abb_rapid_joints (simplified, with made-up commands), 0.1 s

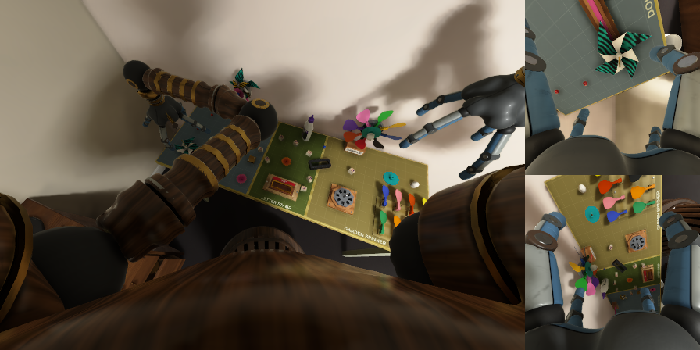R joints 106 95 -73 132 105 -99 -67, 377 -529 359, 0 1 -100, -8 100 1, 195, tips 0 -110 179, 110 0 179, 0 110 179, -110 0 179. L joints -40 74 92 108 -71 -90 -77, 653 361 121, 7 2 -100, -98 17 -7, 164, tips 0 94 179, 146 0 158, 0 -90 179, -146 0 158. Torso joints 272. Camera 97 -6 763, 43 -2 -90, -5 -100 0
T_ROB_R: MoveAbsJ [106.1,94.6,-73.0,131.6,105.1,-99.2,-67.0], v10, fine, tool0;
T_ROB_R: g_MoveTo 195.4;
T_ROB_R: Set_thumb [0.0,-109.6,179.1];
T_ROB_R: Set_index [109.8,0.0,179.0];
T_ROB_R: Set_middle [0.0,109.8,179.0];
T_ROB_R: Set_ring [-110.1,0.0,179.0];
T_ROB_L: MoveAbsJ [-40.5,74.5,92.3,107.9,-70.9,-90.2,-76.9], v10, fine, tool0;
T_ROB_L: g_MoveTo 164.3;
T_ROB_L: Set_thumb [0.0,93.7,178.7];
T_ROB_L: Set_index [146.0,-0.1,157.7];
T_ROB_L: Set_middle [0.2,-90.2,178.7];
T_ROB_L: Set_ring [-145.9,0.0,157.6];
Set_torso [271.9];

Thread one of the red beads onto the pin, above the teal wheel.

T_ROB_R: MoveAbsJ [106.2,94.5,-73.2,131.6,105.0,-99.2,-67.1], v10, fine, tool0;
T_ROB_R: Set_index [110.1,0.0,179.1];
T_ROB_R: Set_middle [0.0,110.1,179.1];
T_ROB_R: Set_ring [-110.0,0.0,179.1];
T_ROB_L: MoveAbsJ [-38.5,74.4,91.1,103.1,-71.6,-89.9,-79.5], v200, fine, tool0;
T_ROB_L: g_MoveTo 147.0;
T_ROB_L: Set_thumb [0.0,86.7,178.7];
T_ROB_L: Set_index [145.9,-0.1,157.8];
T_ROB_L: Set_middle [0.2,-78.2,178.7];
T_ROB_L: Set_ring [-146.2,0.0,157.0];
Set_torso [273.0];
